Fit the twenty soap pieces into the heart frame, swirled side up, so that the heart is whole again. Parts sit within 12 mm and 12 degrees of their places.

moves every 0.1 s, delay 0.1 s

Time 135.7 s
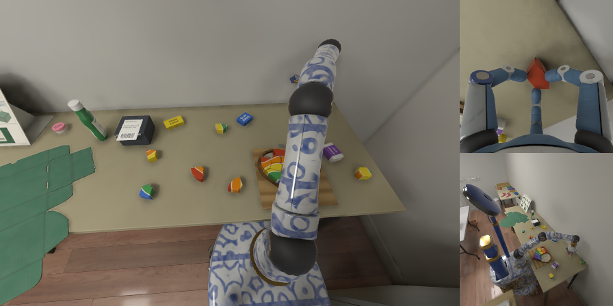C554 R588630404501600500596499528032t500475632i521511632m481511633e550566333

R500490500t500503498i494498497m506497497
R498479498t500504498i493497497
R491469487500496500500i493497496m507496496
R481466474500490500500t500505497i492496495m508495495
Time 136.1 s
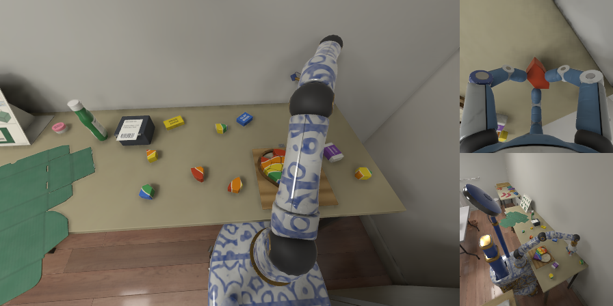C554 R587624403501600500596499528032t500475632i521512633m481511633e549563330

R471476461500483500500t500506497i491496495
R465491452500478500500m509494495
R462498447500476500500t500507496i490495494m510494494
R460499446499475500500
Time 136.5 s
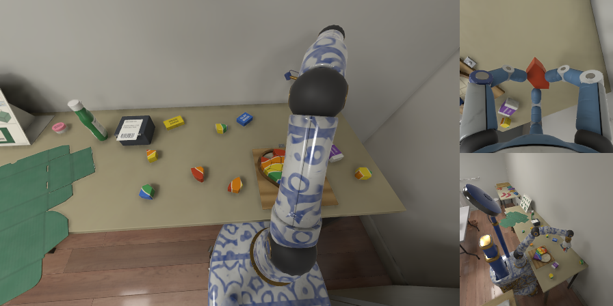C554 R574616385501600502585498553032t500475632i521512632m481511633e539544308

R460499446498475500500t500508496i488494493m511493493
R461499446499476500500
R461500447499476501500
R462500449498477501500
